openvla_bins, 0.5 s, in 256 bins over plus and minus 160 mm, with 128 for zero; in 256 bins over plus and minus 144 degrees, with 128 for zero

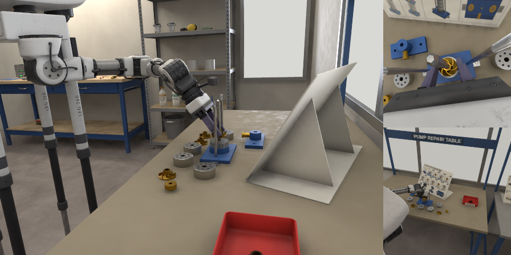R 84 10 873, 59 81 5, -28 26 -92, 44. Base. Camera 322, -5 -96 -26

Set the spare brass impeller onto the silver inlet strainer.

129 138 130 128 128 128 130 128 128 128
